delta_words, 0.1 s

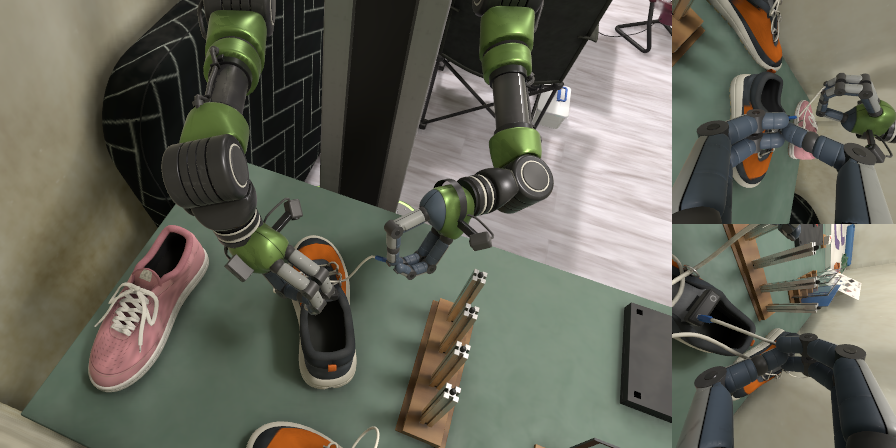R 6 584 260, 72 53 -44, 44 -85 -29, 0, tips 0 -5 129, 12 1 131, -12 3 132. L 106 600 330, -69 49 -54, -60 -80 4, 0, tips 0 6 129, 12 -4 131, -12 -6 131. Base. Camera 790, 4 83 56, 100 -4 0

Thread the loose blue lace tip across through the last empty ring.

R right 5 up 3 away 1 tipnear 4 ccw 6 tipleft 3t500508495i500495497m500492495 L right 0t500499499i500500500m500503498 B500500500
